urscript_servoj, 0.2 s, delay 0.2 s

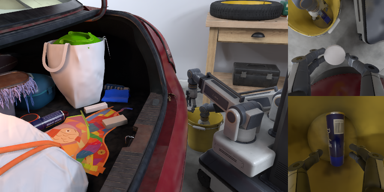R joints -14 63 141 -3 -63 167, 537 -63 92, 1 -4 -100, -88 -47 1, 67, tips 0 -43 145, 12 41 147, -12 42 147. L joints -5 99 18 -1 -99 -14, 482 133 413, 0 2 -100, -95 33 0, 47, tips 0 30 145, 12 -34 146, -12 -34 146. Torso joints 82. Camera -618 1126 1193, 78 -45 -43, -51 -86 -2
servoj([-0.2382, 1.0972, 0.141, -0.0489, -1.1000, 2.9129]) # right
rq_move(119) # right
set_thumb([0.000, -0.043, 0.145]) # right
set_index([0.012, 0.041, 0.147]) # right
set_middle([-0.012, 0.042, 0.147]) # right
servoj([-0.0944, 1.7222, 0.018, -0.0169, -1.7220, -0.2410]) # left
rq_move(160) # left
set_thumb([0.000, 0.030, 0.145]) # left
set_index([0.012, -0.034, 0.146]) # left
set_middle([-0.012, -0.034, 0.146]) # left
set_torso([0.082])

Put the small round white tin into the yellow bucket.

servoj([-0.2393, 1.2693, 0.108, -0.0455, -1.2736, 2.9053]) # right
rq_move(116) # right
set_index([0.012, 0.042, 0.147]) # right
servoj([-0.0962, 1.7216, 0.018, -0.0168, -1.7224, -0.2479]) # left
rq_move(190) # left
set_thumb([0.000, 0.015, 0.141]) # left
set_index([0.012, -0.020, 0.144]) # left
set_middle([-0.012, -0.022, 0.144]) # left
